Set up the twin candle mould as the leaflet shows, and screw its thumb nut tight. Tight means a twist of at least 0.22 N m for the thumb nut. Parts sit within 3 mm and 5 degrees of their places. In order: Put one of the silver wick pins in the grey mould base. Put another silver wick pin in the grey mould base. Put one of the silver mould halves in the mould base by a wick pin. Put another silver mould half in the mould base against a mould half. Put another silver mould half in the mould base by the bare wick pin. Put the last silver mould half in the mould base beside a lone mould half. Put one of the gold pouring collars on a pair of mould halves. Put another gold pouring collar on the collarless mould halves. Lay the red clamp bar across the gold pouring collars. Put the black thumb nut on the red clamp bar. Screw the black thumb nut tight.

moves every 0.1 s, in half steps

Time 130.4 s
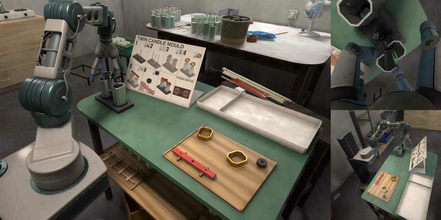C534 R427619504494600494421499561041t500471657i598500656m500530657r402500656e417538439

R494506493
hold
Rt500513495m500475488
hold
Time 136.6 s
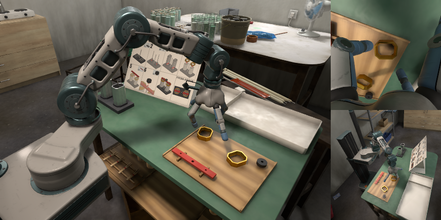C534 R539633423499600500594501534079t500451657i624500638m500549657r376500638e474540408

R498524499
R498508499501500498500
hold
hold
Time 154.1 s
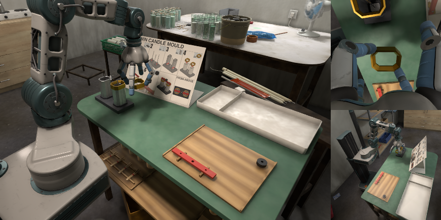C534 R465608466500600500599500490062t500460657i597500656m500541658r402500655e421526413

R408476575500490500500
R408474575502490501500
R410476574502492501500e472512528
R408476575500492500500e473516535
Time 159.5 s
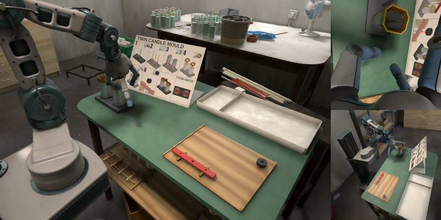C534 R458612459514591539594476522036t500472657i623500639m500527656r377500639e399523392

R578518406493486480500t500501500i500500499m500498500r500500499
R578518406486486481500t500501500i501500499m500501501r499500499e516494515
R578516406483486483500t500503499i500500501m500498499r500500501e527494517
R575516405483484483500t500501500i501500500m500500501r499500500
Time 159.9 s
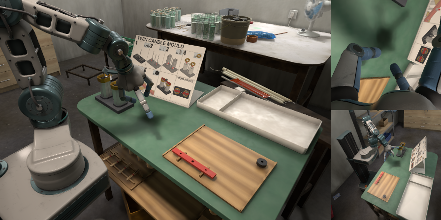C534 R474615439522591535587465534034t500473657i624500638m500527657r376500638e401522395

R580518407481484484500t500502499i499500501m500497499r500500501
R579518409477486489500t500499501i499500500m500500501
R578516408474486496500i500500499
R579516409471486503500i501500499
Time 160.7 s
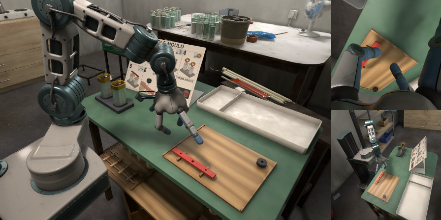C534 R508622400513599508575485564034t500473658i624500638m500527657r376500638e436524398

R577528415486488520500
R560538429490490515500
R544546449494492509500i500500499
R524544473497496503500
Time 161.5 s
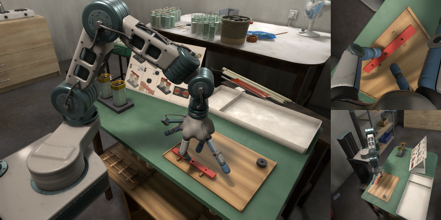C534 R522636383500600500570500571035t500473658i624500638m500527657r376500639e462532393

hold
hold
R500510500
R500524500
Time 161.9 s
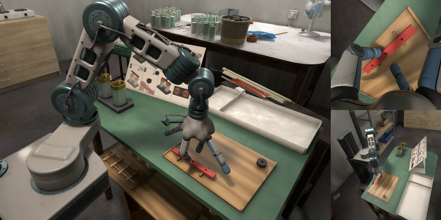C534 R522636383500600500570500571035t500473658i624500638m500527657r376500639e462532393

R500534500
R500538500
R500532500
R500524500
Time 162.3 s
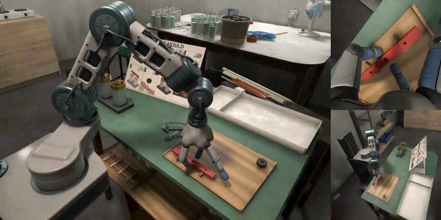C534 R522644383500600500570500571035t500473658i624500638m500527657r376500639e466534393

hold
hold
hold
Rt500506499m500495500
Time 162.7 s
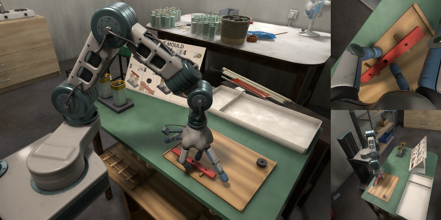C534 R522645383500600500570500571034t500473658i624500638m500527657r376500639e467535392

hold
Rt500506500m500495500
Rt500504500m500495500
Rt500504500m500495500
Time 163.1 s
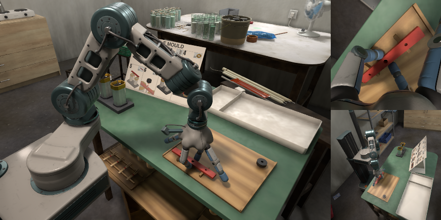C534 R522645383500600500570500571021t500480658i624500638m500520657r376500639e467535392

Rt500500499m500495500
Rt500499500m500498500
Rt500504499i499500500m500496498
Rt500507498i496500504m500493496r504500503
Ri493500506r507500506
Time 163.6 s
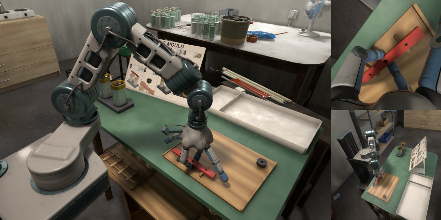C534 R522645383500600500570500571018t500481658i623500639m500518657r377500639e467535392

R500496500t500506497i493500505m500493496
R500486500i493500505r507500505
R500474500i493500505m500492497r507500505
R500464500t500505498i493500505r507500505
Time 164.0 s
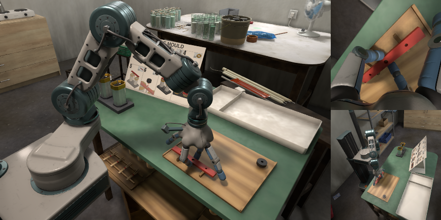C534 R522642383500600500570500571018t500482657i614500646m500519657r386500646e465534393

R500462500i493500505r507500505
R500468500i493500505m500491496r507500505
R500480500i493500504r506500504
Re488504502
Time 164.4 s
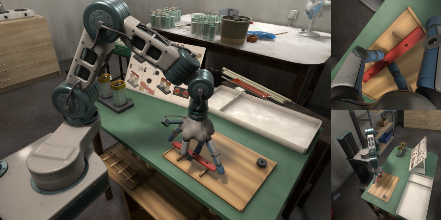C534 R522636383500600500570500571018t500482657i606500652m500519658r394500652e462532393

Rr501500500
R500498500
Ri499500501r501500500
R499496502r503500501
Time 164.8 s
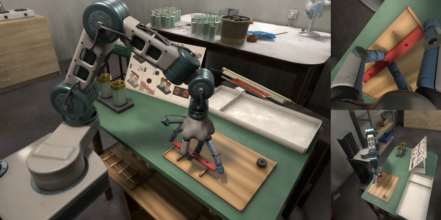C534 R522636383500600500570500571018t500482657i603500653m500519658r395500652e462532393

R491486512
R480476524
R464472542
R451472558
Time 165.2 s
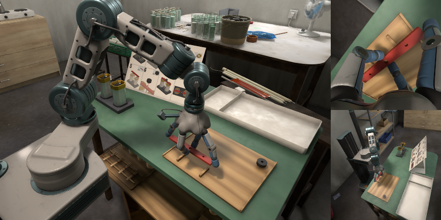C534 R518632388500600500570500571018t500482657i602500654m500519658r398500653e456530396

R438470574
R432470585
R428470588500498500500
R428472588
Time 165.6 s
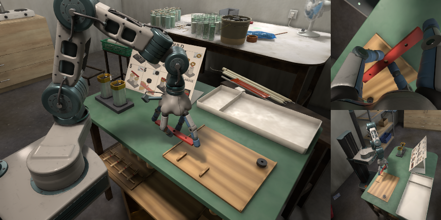C534 R504626405501600500570500571018t500482657i602500654m500519658r398500653e441526401

R428472588
R428472590
R426472589
R427470587
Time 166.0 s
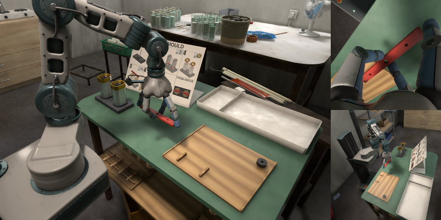C534 R488621424501600500570500571018t500482657i602500654m500519658r398500653e426524403

R428470588
R430472588
R428472588
R428472588502498501500
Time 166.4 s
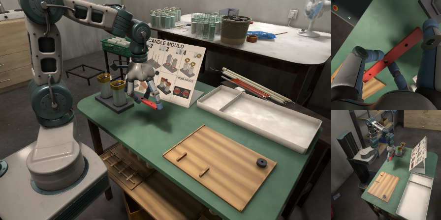C534 R473615442501600499570500571018t500482657i602500654m500519658r398500653e417523404

R428472590e473506515
R428472590
R427472587
R430472588
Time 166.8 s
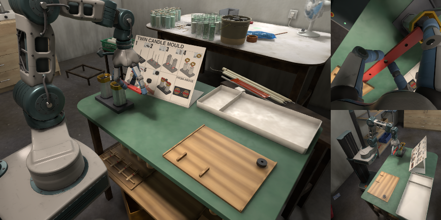C534 R457609461501600500570500572018t500482657i602500654m500519658r398500653e412525408

R430472588502498501500
R428474588
R429478586
R434488584
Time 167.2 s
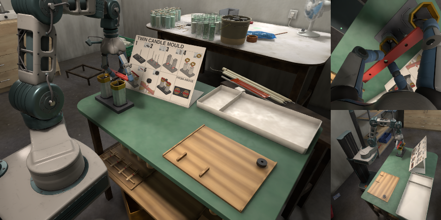C534 R442604480501600500569500572018t500482657i602500654m500519658r398500653e411527416

R447508567
R462524547
R481530525
R494528509
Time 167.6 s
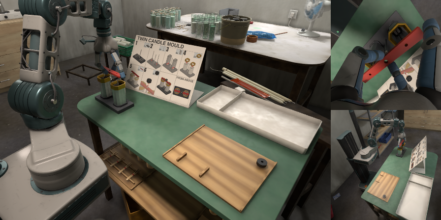C534 R433607491501600500569500572018t500482657i602500654m500519658r398500653e410530423

R500516500
R501504498
Rt500504498m500490495
hold
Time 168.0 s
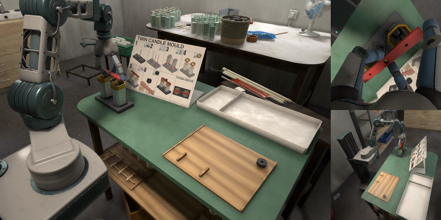C534 R433610491500600500569499572018t500482657i602500654m500519658r398500653e410530423

hold
R501500498
R501504498498500499500
R501508498499498497500
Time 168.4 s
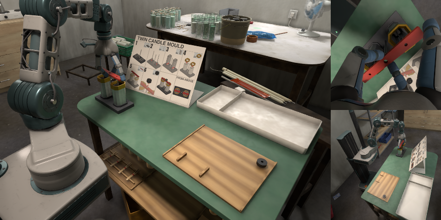C534 R433610490500600500569500572018t500481657i602500654m500518657r398500653e410530424

R501510498
R501510498
R500508500
R500510500
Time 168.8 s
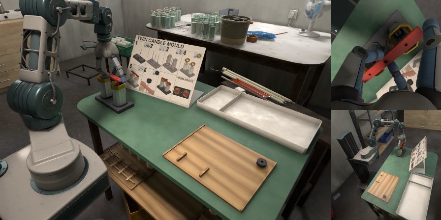C534 R433613490501600500568499573018t500481657i602500654m500518657r398500653e410530424

R500510500
R501510498
R501510498e494508504
R500510500e494508504
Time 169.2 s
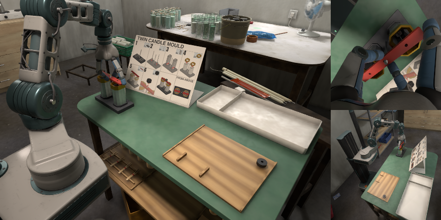C534 R433615490501600500568499573018t500481657i602500654m500518657r398500653e409531424

R498508499
R500506500
hold
hold
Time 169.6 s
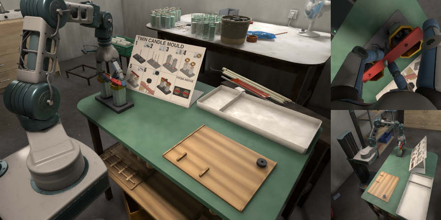C534 R433617490501600500568499573018t500481657i602500654m500518657r398500653e409532425

hold
R501500498t500504499m500494497
Rt500501500m500498499
Rt500499500m500501500
Rt500497500m500503500
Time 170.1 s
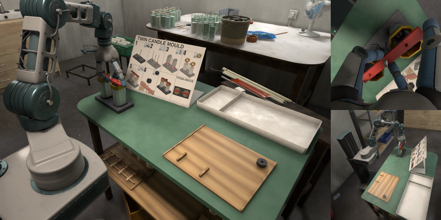C534 R433617490501600500568499573020t500480658i602500654m500520658r398500653e409532425

Rt500495500m500505500
Rt500494500i511500493m500506500r490500494
Rt500496500i514500491m500504500r484500490
Ri517500488r484500490
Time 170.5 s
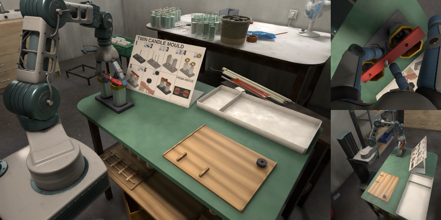C534 R433617490501600500568499573032t500474658i612500648m500525657r388500647e409532425

Ri513500490r490500493
Rr492500493
Ri505500496
hold
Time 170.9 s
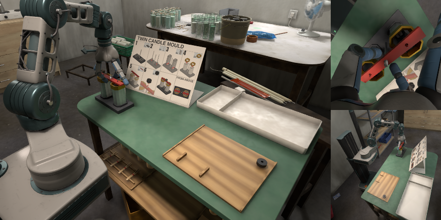C534 R433617490501600500568499573032t500474658i623500639m500525657r377500639e409532425

Rr498500498
Ri501500499
R502490501
R502470501
R512452492t500493500m500507500
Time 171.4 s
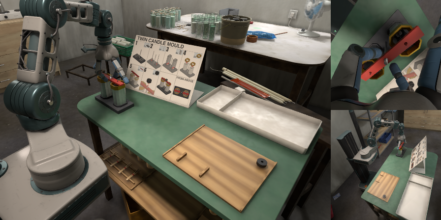C534 R433614490501600500568499573032t500474658i624500639m500525657r376500638e409531424

R531442476502498501500
R558454456507494499500m500506500
R583478438514492497500
R594498427520490493500
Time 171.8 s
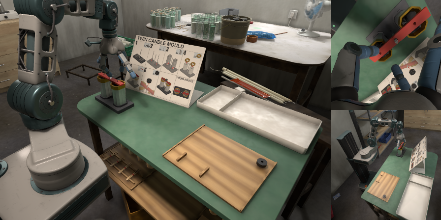C534 R445605482502600506566494575045t500467658i624500638m500532657r376500638e411527415

R597512425525488491500
R597518425527488485500
R597520425527490481500
R596518426522490478500
